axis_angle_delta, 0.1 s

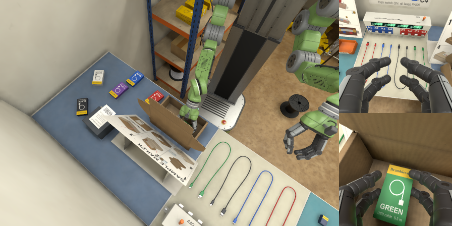R 595 -98 839, 64 9 -77, 14 -99 0, 46, tips 18 -31 147, 18 31 147, -18 34 147, -18 -33 147. L 570 285 1143, 69 -5 -72, -7 -100 0, 15, tips 18 16 147, 18 -16 146, -18 -16 147, -18 16 147. Base. Camera 909 -23 1763, -36 -18 -91, -49 87 2

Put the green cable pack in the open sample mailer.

right position: -0.1 0.0 -0.3; rotation: -0.09 -0.96 -0.28 0.1; gripper: 4.6; thumb: 0.0 -0.1 0.0; index: 0.0 0.0 -0.1; middle: 0.0 -2.8 -0.7; ring: 0.0 2.7 -0.8
left position: 0.0 0.0 0.0; gripper: 1.5; thumb: 0.0 -0.1 -0.1; index: 0.0 -0.1 0.1; middle: 0.0 -0.1 0.0; ring: 0.0 0.1 0.0
